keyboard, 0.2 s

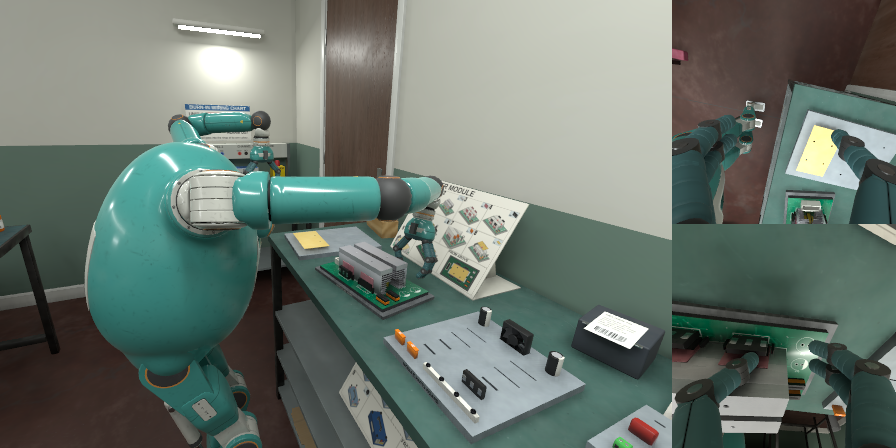R 223 413 867, -19 96 -21, 71 -1 -70, 55, tips 0 -37 145, 12 35 146, -12 35 147. L -275 262 1269, -1 100 0, 83 1 56, 105, tips 0 62 145, 12 -61 147, -12 -61 147. Base. Camera 482, 1 31 95, 100 -2 0

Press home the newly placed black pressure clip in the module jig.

R> f7 x1
